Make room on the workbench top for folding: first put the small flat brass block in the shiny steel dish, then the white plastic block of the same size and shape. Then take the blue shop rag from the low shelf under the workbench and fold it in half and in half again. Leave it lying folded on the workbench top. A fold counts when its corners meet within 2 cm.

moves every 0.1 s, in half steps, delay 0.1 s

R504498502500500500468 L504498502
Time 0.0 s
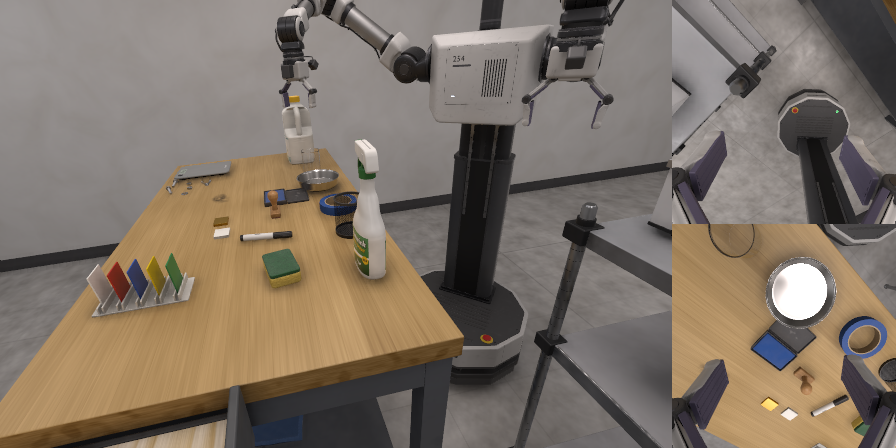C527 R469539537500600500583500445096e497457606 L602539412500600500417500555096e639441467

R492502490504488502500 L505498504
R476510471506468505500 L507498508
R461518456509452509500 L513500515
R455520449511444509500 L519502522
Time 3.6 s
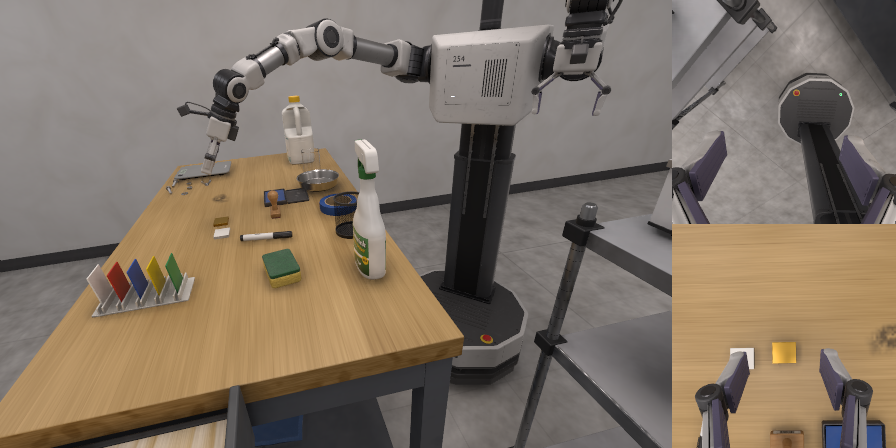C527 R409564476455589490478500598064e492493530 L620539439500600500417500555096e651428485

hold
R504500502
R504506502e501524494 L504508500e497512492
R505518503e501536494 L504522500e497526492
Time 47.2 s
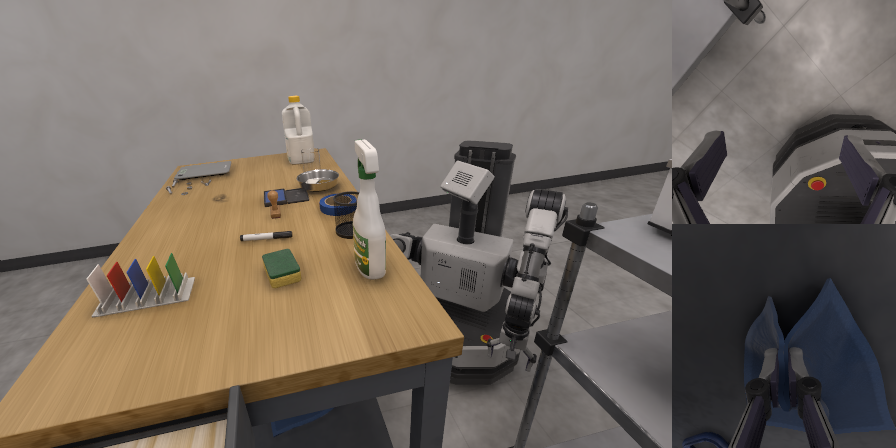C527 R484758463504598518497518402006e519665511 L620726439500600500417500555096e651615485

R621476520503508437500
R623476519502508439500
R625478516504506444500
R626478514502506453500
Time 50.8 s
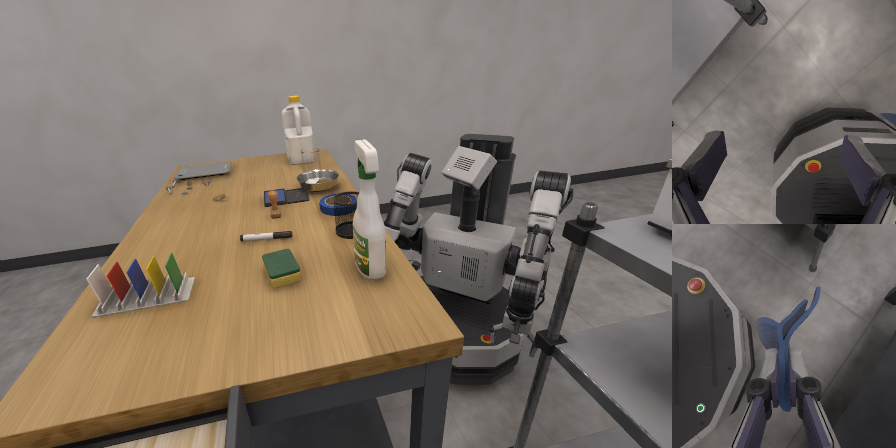C527 R558706499544580460436496423006e567598550 L620708439500600500417500555096e652599486

R501456503e497456497 L499456502e497456497
R499452502e498454499 L500452500e499454497
R499450502e498454499 L502450501e499454497
R500452500e499454497 L502452501e499454497
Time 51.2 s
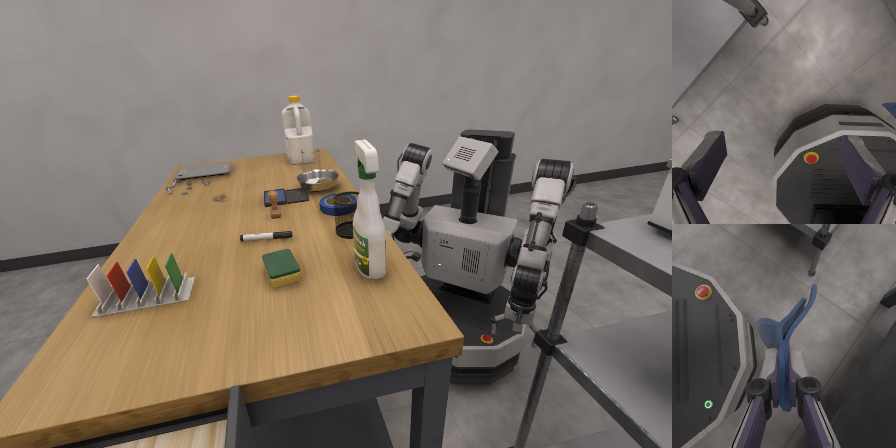C527 R558699499544580460436497423006e567591550 L620700439500600500417500555096e651592486

R500454500e498456495 L501454503e497456497
R500452500e499454497 L499452502e497454497
R501452503e498454499 L499450502e498454499
R501452503e498454499 L500452500e499454497
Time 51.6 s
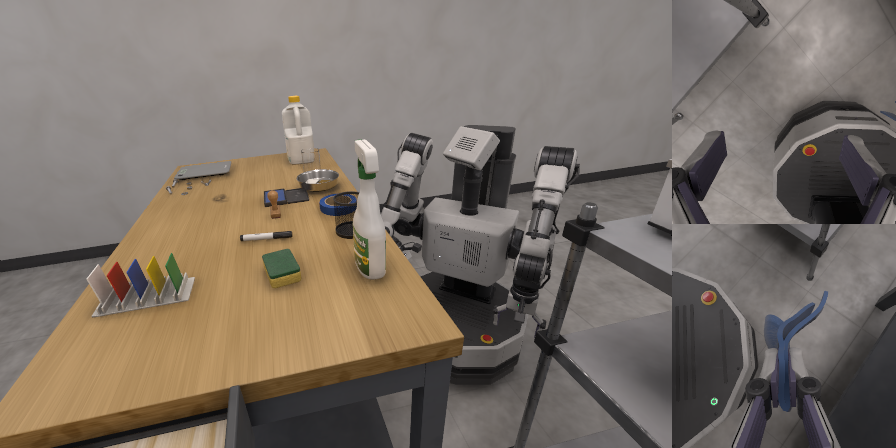C527 R558690498544580460436497423006e567582550 L620691439500600500417500555096e651583486

R501454503e497454497 L500454500e497456497
R500452500e498454499 L500452500e499454497
R500456500e497456497 L501456503e497456497
R499452502e498456499 L501452503e499456497
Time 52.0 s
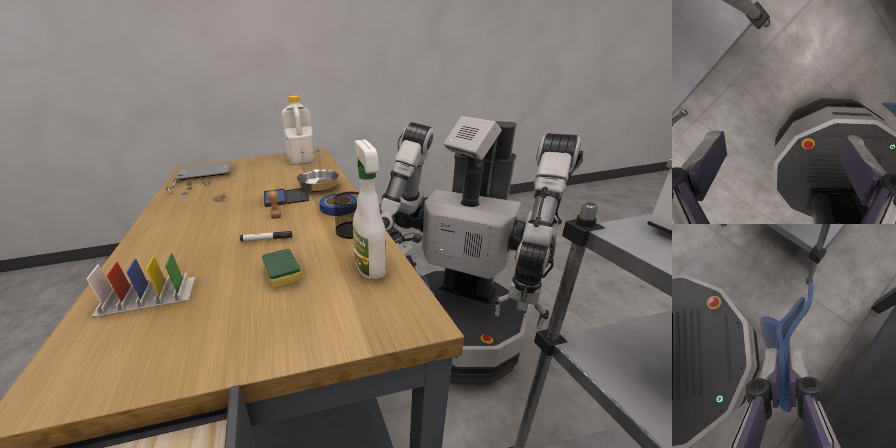C527 R558680498544580460436497423006e567571550 L620681439500600500417500555096e651572486

R501452503e499454497 L501454503e499454497
R501452503e499454497 L500452500e497454497
R500452500e499454497 L500450500e499454497
R500452500e498454499 L500452500e499456497
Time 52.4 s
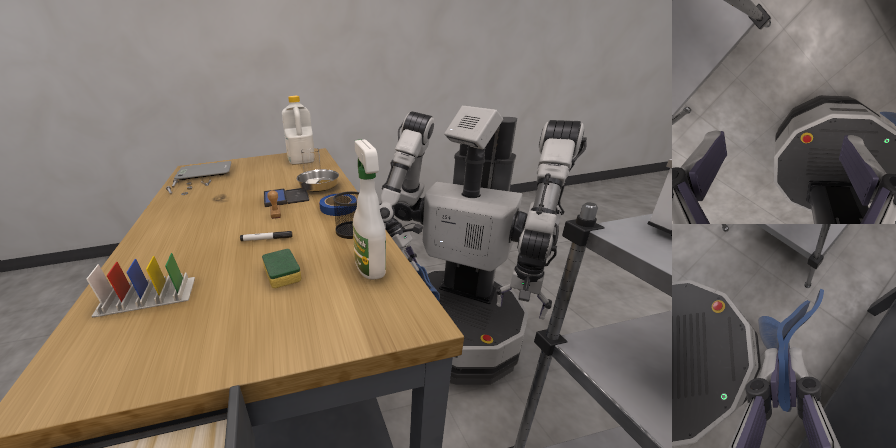C527 R558672499544580460436497423006e567564550 L620673439500600500417500555096e651565486

R500452500e498454499 L501452503e498454499
R501454503e497454497 L501456503e497456497
R501452503e498454499 L499452502e499454497
R499452502e497454497 L500452500e497454497
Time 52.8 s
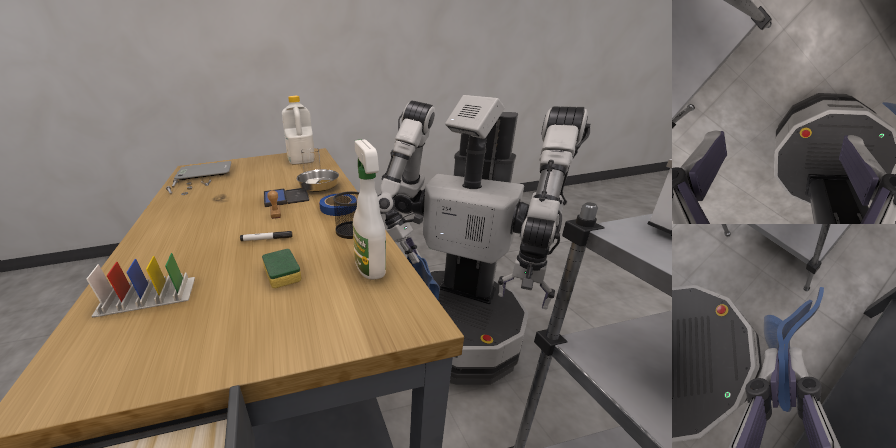C527 R558663499544580460436497423006e567555550 L620664439500600500417500555096e651556486

R499452502e497454497 L501450503e499454497
R500452500e499454497 L501452503e499454497
R502454501e499456497 L499454502e497456497
R501454503e499456497 L500454500e497456497
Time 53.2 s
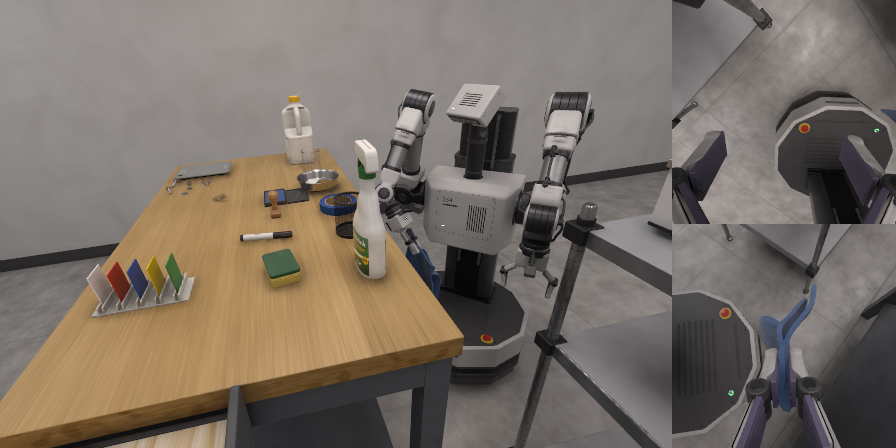C527 R558653498544580460436497423006e567544550 L620654439500600500417500555096e651544486

R501454503e497456497 L500454500e497456497
R499450502e498454499 L502450501e501454498
R500452500e497454497 L501452503e499454497
R499452502e497454497 L501452503e499454497
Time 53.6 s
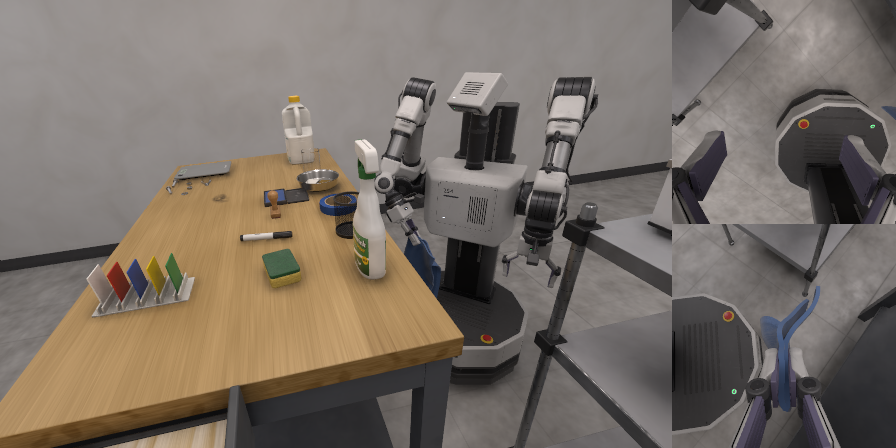C527 R558644498544580460436497423006e567535550 L620645439500600500417500555096e652535486

R501452503e497454497 L499452502e497454497
R501452503e499454497 L500452500e497454497
R502452501e499454497 L501450503e499454497
R500452500e499456497 L501452503e499456497
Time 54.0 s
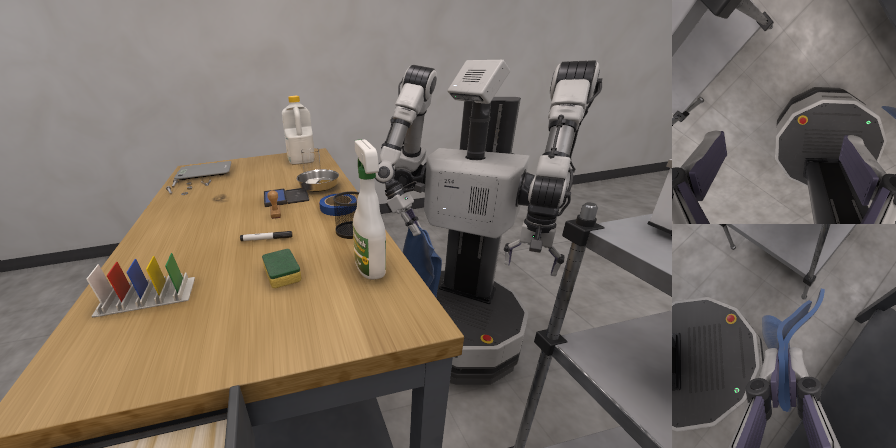C527 R558636499544580460436497423006e567528550 L620637439500600500417500555096e651528486

R499454502e497456497 L501454503e497456497
R501460503e493456492 L500460500e495458491
R501468503e491460485 L499468502e492460488
R500474500e494470489 L499474502e495470491
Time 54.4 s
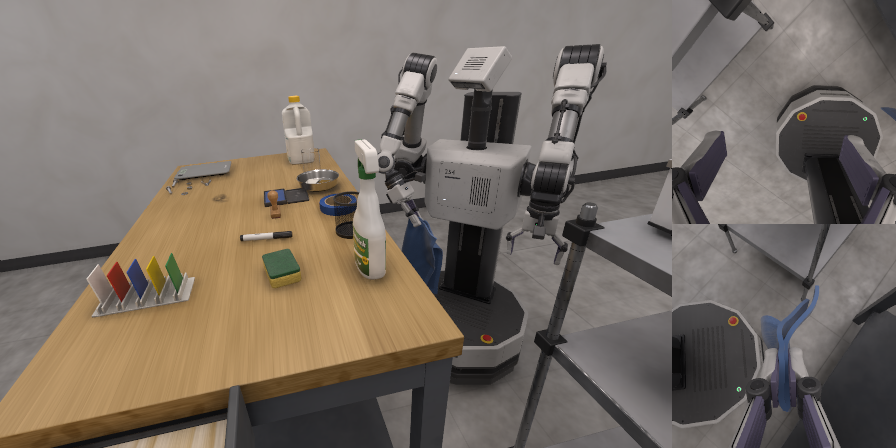C527 R558628499544580460436497423006e567519550 L620629439500600500417500555096e651520486

R500482500e495482496 L501482503e497482497
R501488503e500492500 L501488503e501494498
R501494503
hold
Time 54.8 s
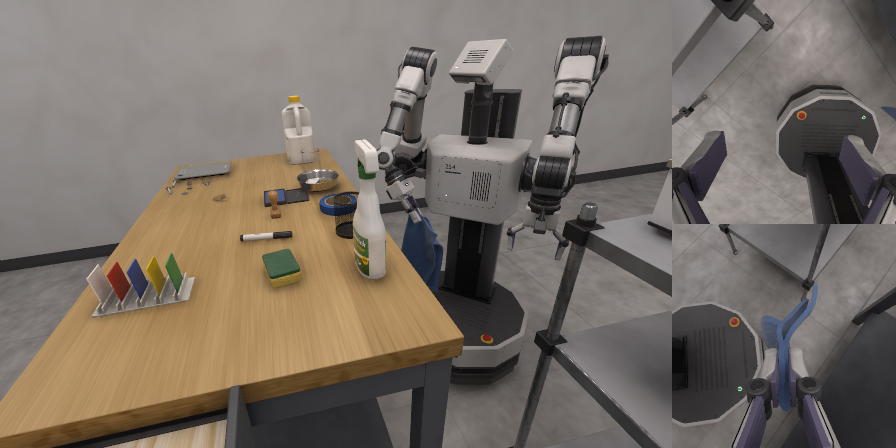C527 R558625499544580460436497423006e567515548 L620626439500600500417500555096e651515485

hold
hold
hold
hold
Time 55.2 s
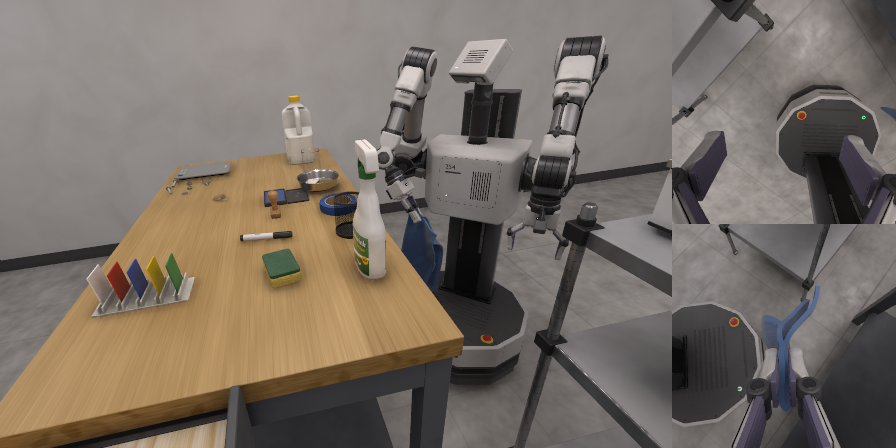C527 R558625498544580460436497423006e566515548 L620626439500600500417500555096e651515485

hold
R501496503 L502496501
R501490503e498492499 L502490501e500494496
R501480503e498484499 L501482503e497484497
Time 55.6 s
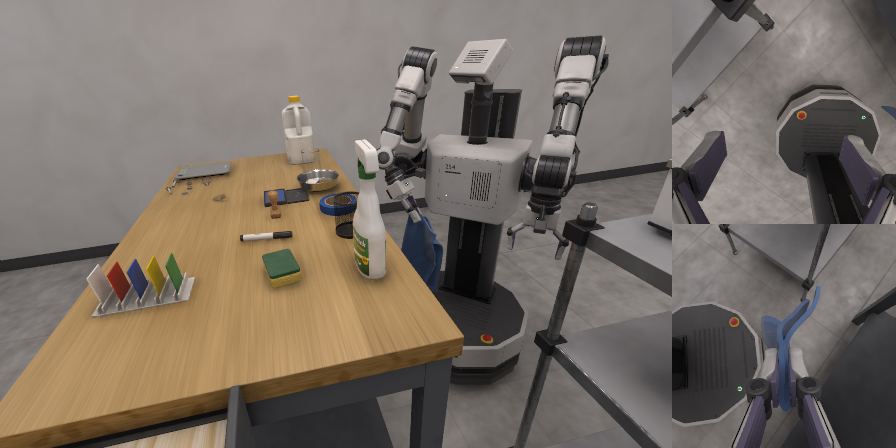C527 R558624499544580460436497423006e567514549 L620625439500600500417500555096e651515485

R499472502e497474497 L499472502e497474497
R499464502e497466497 L499464502e497466497
R499456502e497458497 L501456503e499458497
R502448501e500452500 L501448503e500454500
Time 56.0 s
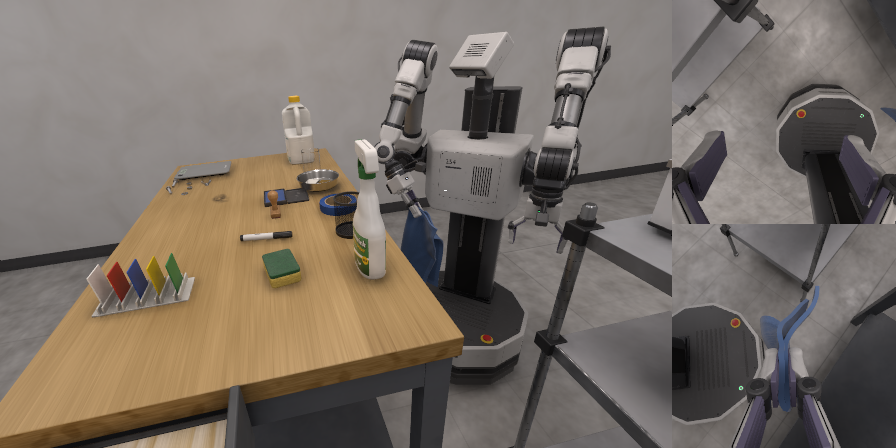C527 R558618499544581460436497423006e567508549 L620619439500600500417500555096e651508485

R502440501e504450506 L501440503e503450503
R501442503e502452505 L500442500e502452501
R501448503e499452502 L500446500e500454500
R499452502e496454498 L499452502e499456497
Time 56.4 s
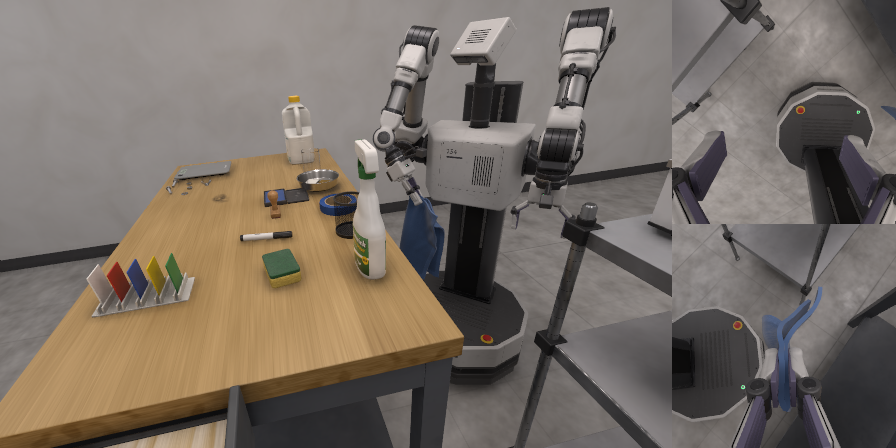C527 R558607499544580460436496423006e567498550 L620608439500600500417500555096e651499486

R499454502e497456497 L501454503e499456497
R501452503e498454499 L501452503e499456497
R501454503e497456497 L501454503e497456497
R501452503e499454497 L501452503e497454497
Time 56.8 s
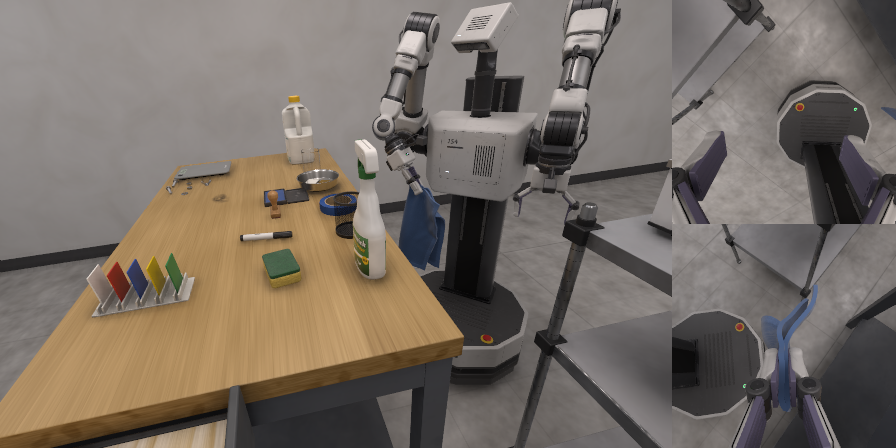C527 R558598499544580460436497423006e567489550 L620599439500600500417500555096e652490486

R499454502e496454494 L501454503e498456495
R499452502e499454497 L500450500e499454497
R502452501e497456497 L500452500e497456497
R501454503e499456497 L501454503e497456497
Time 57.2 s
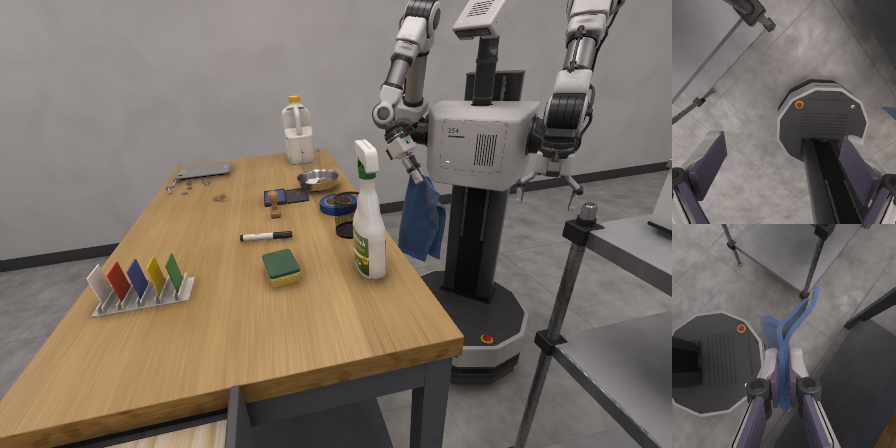C527 R558589498544580460436497423006e567480550 L620590439500600500417500555096e652481486

R501454503e497456497 L501456503e497456497
R501452503e498456499 L501452503e499456497
R501452503e499456497 L499452502e499456497
R501454503e497456497 L501454503e497456497
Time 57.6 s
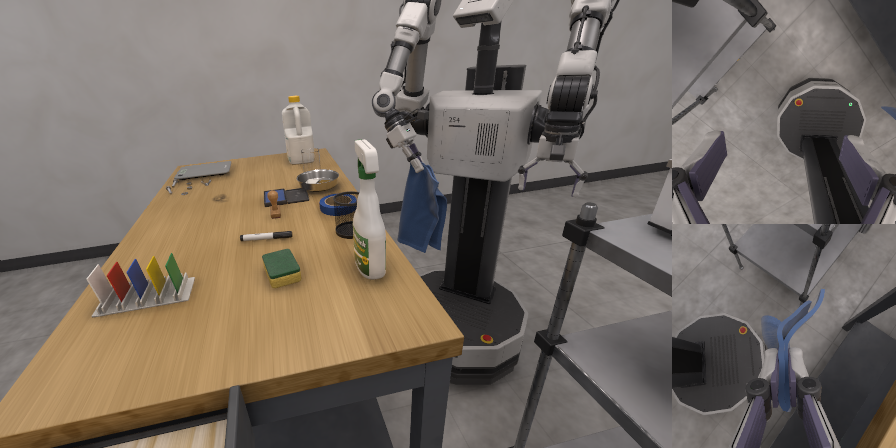C527 R558580498544580460436497423006e568471550 L620581439500600500417500555096e652472486

R499452502e497454497 L501452503e497456497
R499454502e495454496 L501454503e497454497
R499452502e497454497 L499452502e497454497
R501454503e497454497 L501452503e497456497
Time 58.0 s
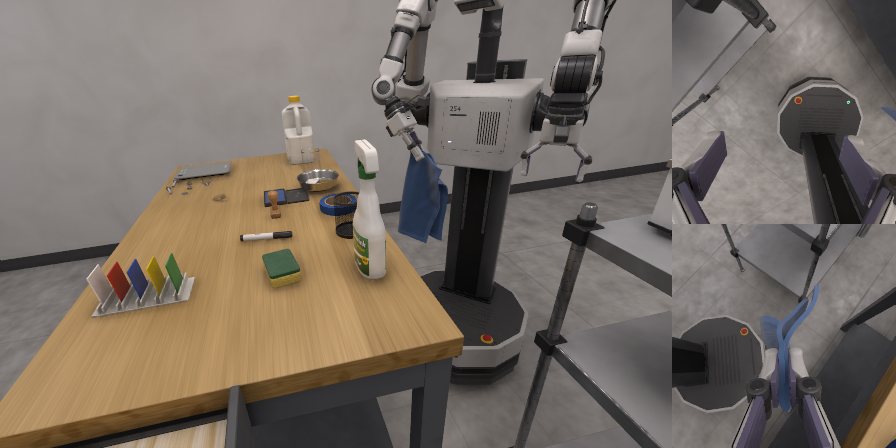C527 R558571498544581460436497423006e567462550 L620573439500600500417500555096e651463486

R501452503e499454497 L499450502e499456497
R501454503e498456495 L501452503e498456495
R501452503e497456497 L501454503e498456495
R501452503e497454497 L501454503e498456495
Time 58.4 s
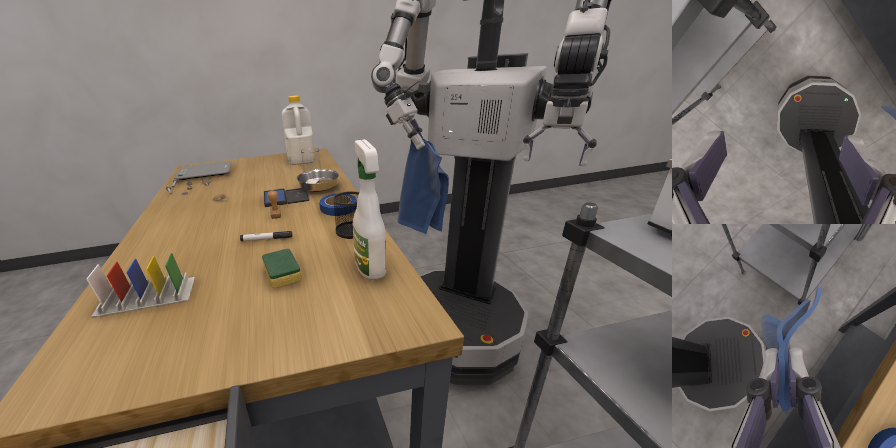C527 R558562499544581460436497423006e567453550 L620563439500600500417500555096e651454486

R501452503e497454497 L501452503e497454497
R501452503e497454497 L501452503e497454497
R499452502e497454497 L501450503e497454497
R500454500e496456494 L499454502e496456494
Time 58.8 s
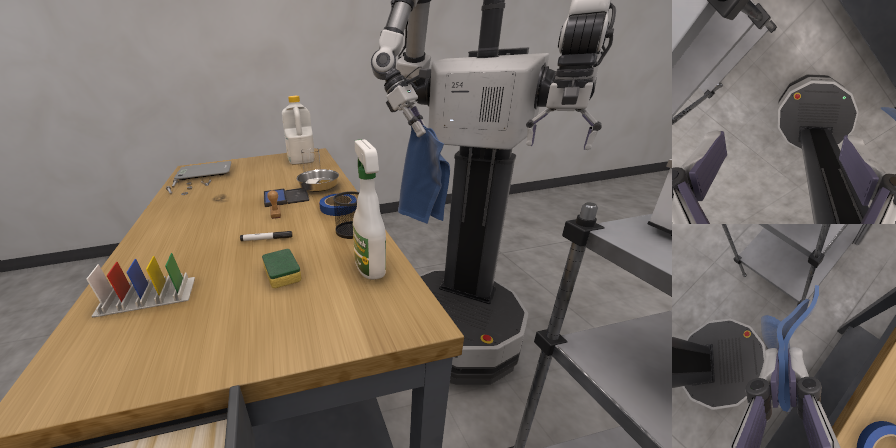C527 R558553498544581460436497423006e567444550 L620554439500600500417500555096e651444486

R501462503e492458488 L499462502e493458490
R501472503e492468488 L502472501e494468489
R501480503e495478491 L502480501e497478492
L501490503
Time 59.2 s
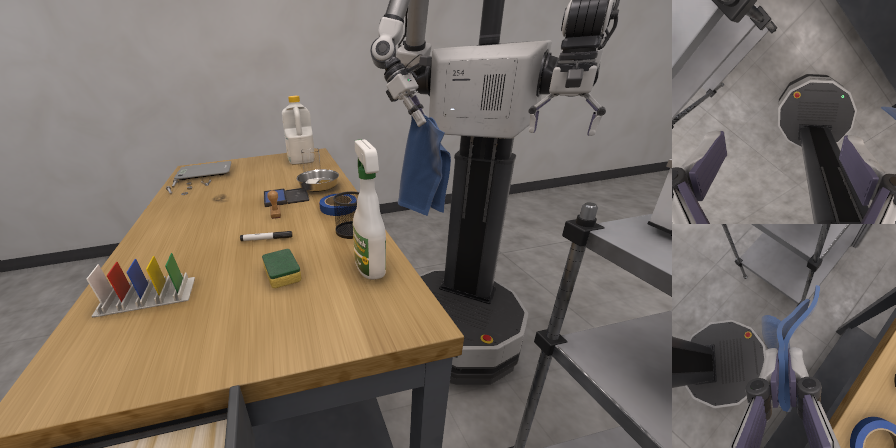C527 R558547498544580460436497423006e566437548 L620549439500600500417500555096e651438485

R501494503
hold
hold
hold
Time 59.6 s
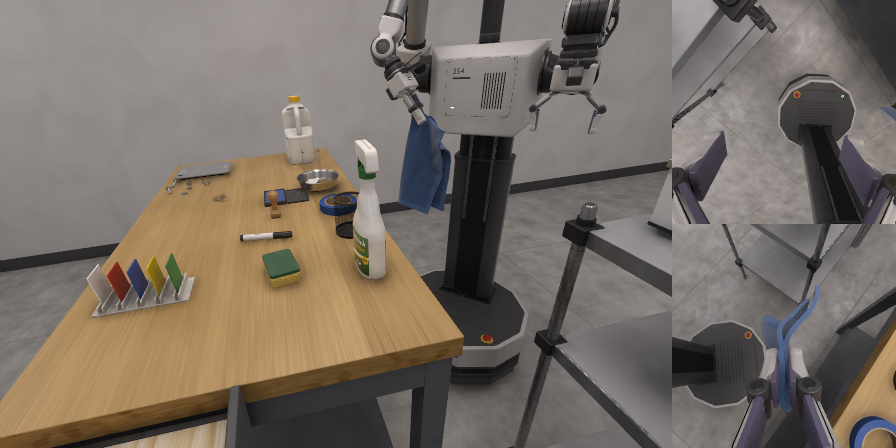C527 R558547499544580460436497423006e566437549 L620548439500600500417500555096e651437485

hold
hold
hold
hold
hold
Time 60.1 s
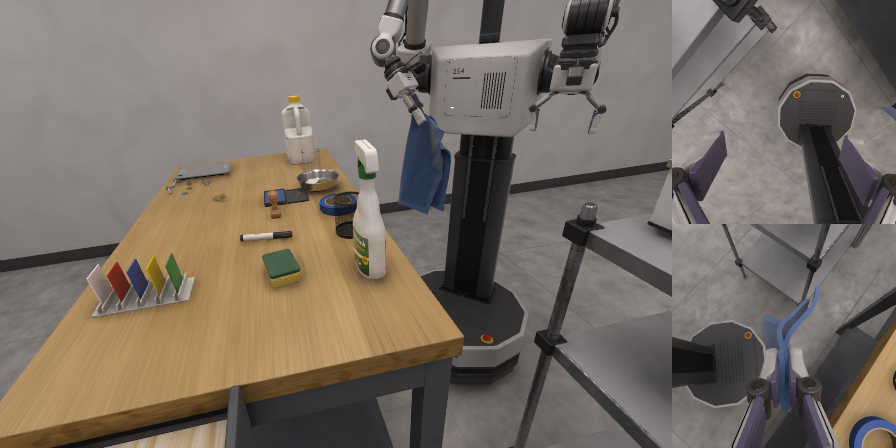C527 R558547498544580460436497423006e566437549 L620548439500600500417500555096e651437485

hold
R500490500500478500500
R499484497500454500500
R495480496500440500500
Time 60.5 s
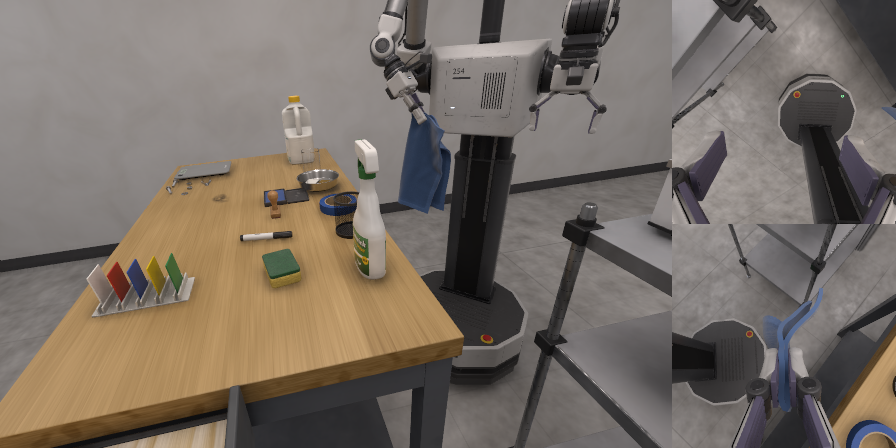C527 R558545498549580467448497415006e564437548 L620548439500600500417500555096e651437485

R492482498501438503500
R488478501501438503490
R484476501501438503500
R479474502502438501500
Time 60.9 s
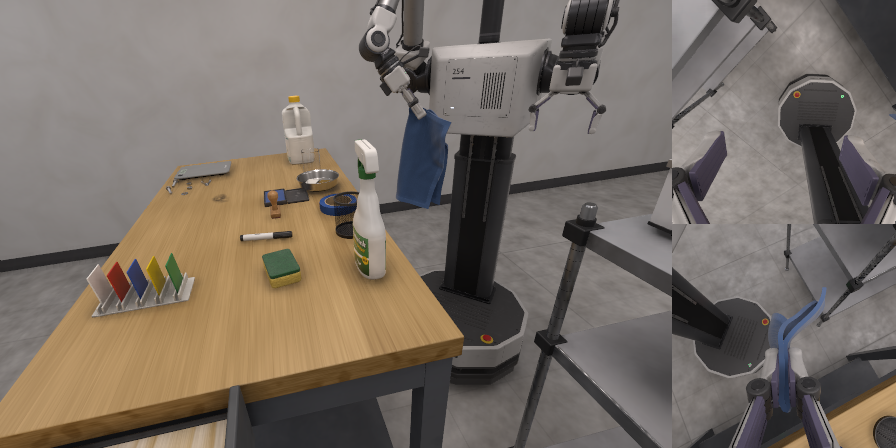C527 R556541497557581489486497401005e560439544 L620548439500600500417500555096e651437485

R472474503501438503500
R466474502501438503500
R462472500501438503500
R458470500503438503500
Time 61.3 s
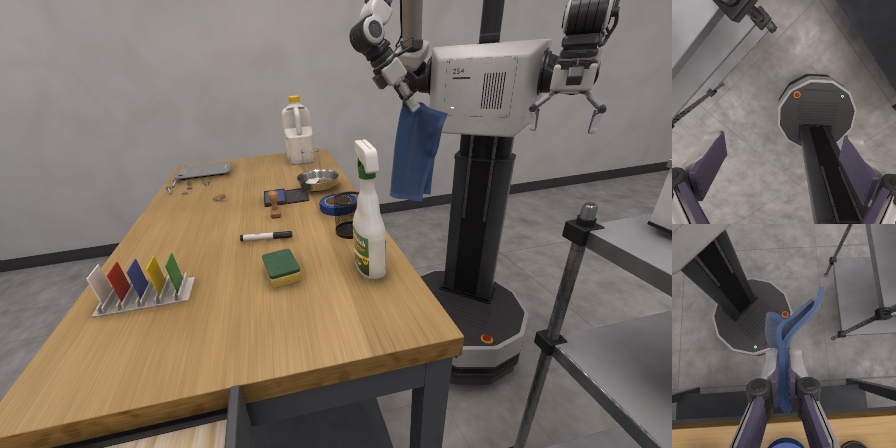C527 R550537497556582511522497403005e557441541 L620548439500600500417500555096e651437485

R454468499502438505500
R450466499502438505500
R446466497502438505500
R443466496501438507500
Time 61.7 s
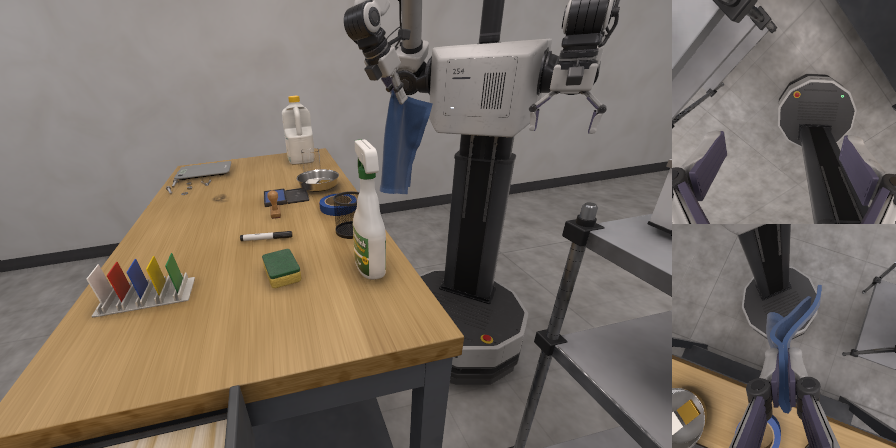C527 R541531497544583533560500420005e556444535 L620548439500600500417500555096e651437485

R438464491503438508500
R435464488503438508500
R430464485503438508500
R427466482501438507500
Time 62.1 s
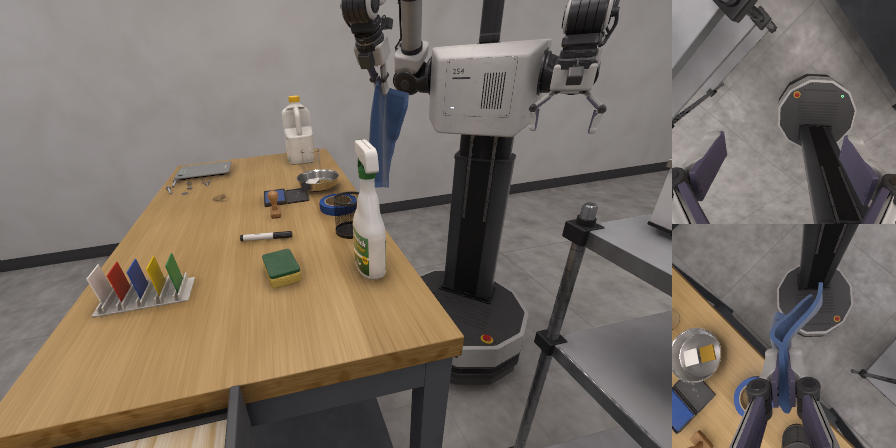C527 R528524495524584549587504451005e555447531 L620548439500600500417500555096e651437485

R424466478501438507500
R421468475501438507500
R418472473500438509500
R413474469500436509500
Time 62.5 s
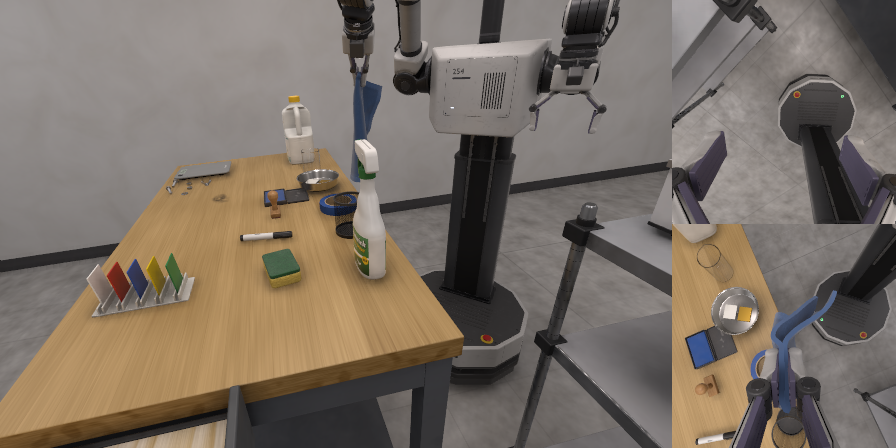C527 R511517489496584554599508494005e551451527 L620548439500600500417500555096e651437485

R411476463501436507500
R408478460499436506500
R406480456499436506500
R405482454499436506500
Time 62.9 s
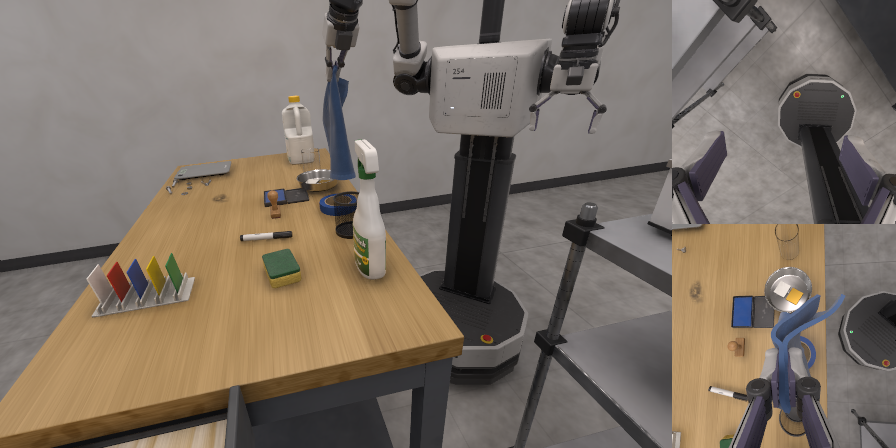C527 R496513483475583549595511530005e548453525 L620548439500600500417500555096e651437485

R405484454499436506500
R404488451499436506500
R402490450499436506500
R402496450499436506500 L501498503
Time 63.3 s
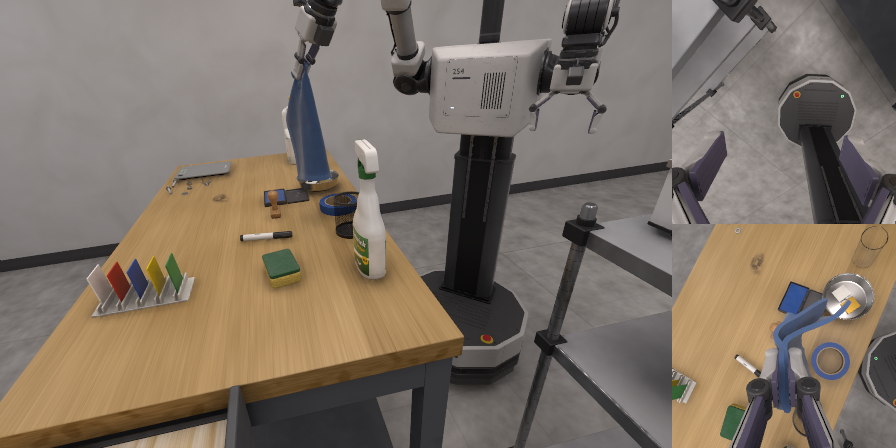C527 R474510472453582533571513569005e539457523 L620548439500600500417500555096e651437485

R403500453501436507500
R401504457501436507500
R402508459500436509500
R400516465503436508500
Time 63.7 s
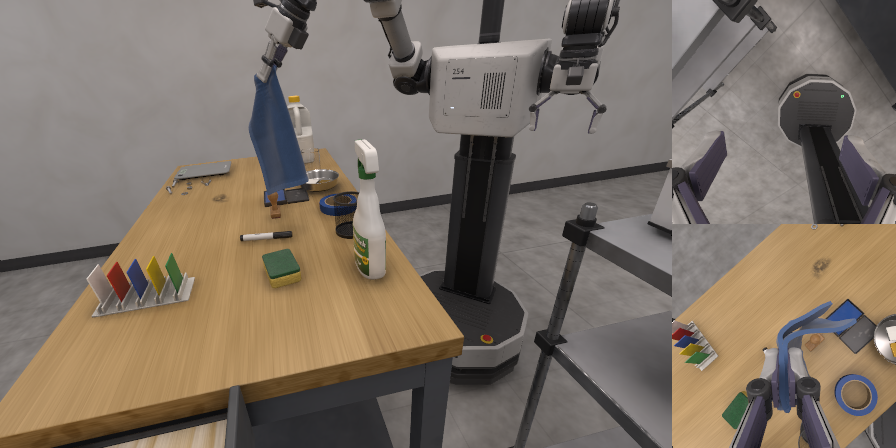C527 R455510463441580512537513592005e530461524 L620548439500600500417500555096e651437485

R401526472505436509500
R398538482507436510500
R400548493507436510500
R403558506508438510500
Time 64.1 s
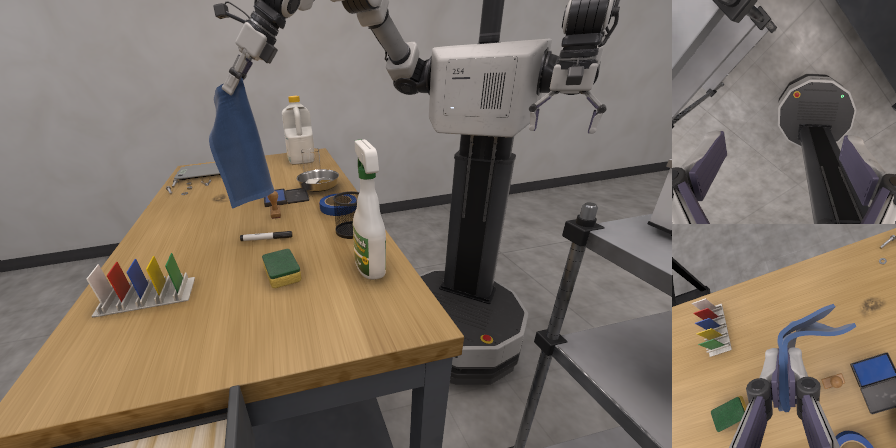C527 R435517459436577491496509600005e518467527 L620548439500600500417500555096e651437485

R411564516511442509500
R427558519509452509500
R448546518506464507500
R473526512502480505500
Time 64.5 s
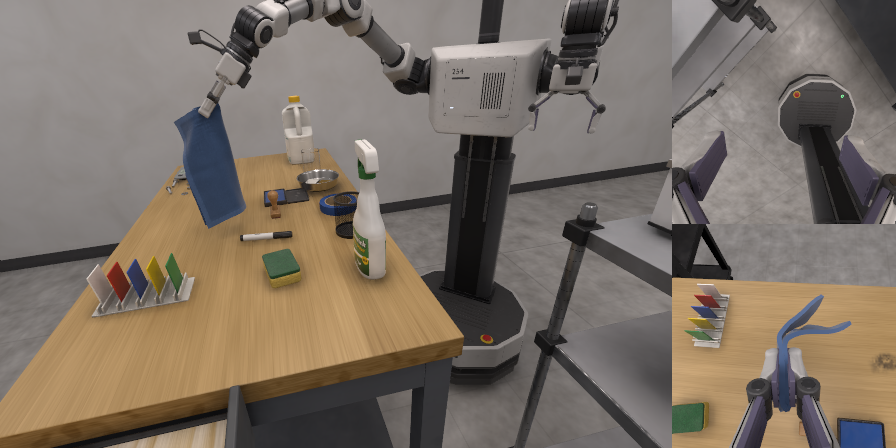C527 R419528462438574475464501593005e506472533 L620548439500600500417500555096e651437485

R493510506501492503500
hold
hold
hold
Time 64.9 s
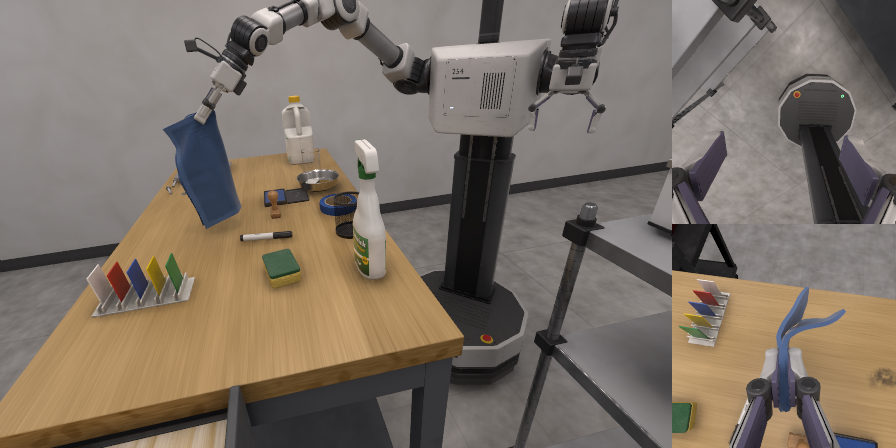C527 R418530463438574474461500592005e505473534 L620548439500600500417500555096e651437485

R504498502500498500500
hold
hold
hold
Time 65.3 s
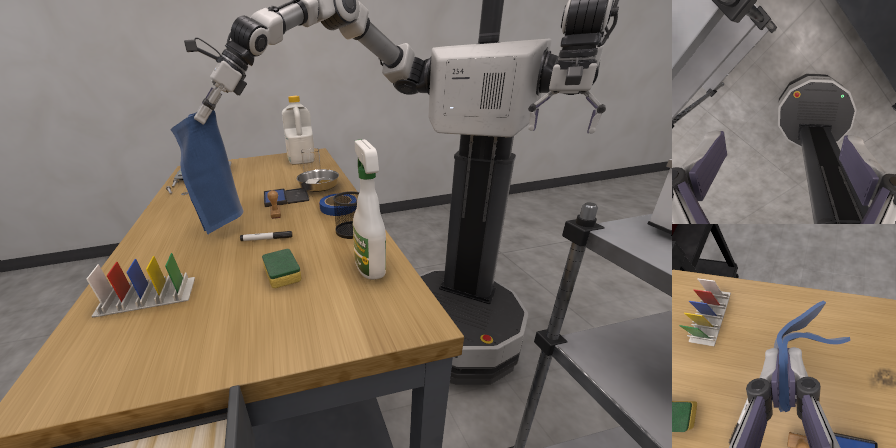C527 R418530463438574473460500592005e505473534 L620548439500600500417500555096e651437485

hold
hold
hold
hold
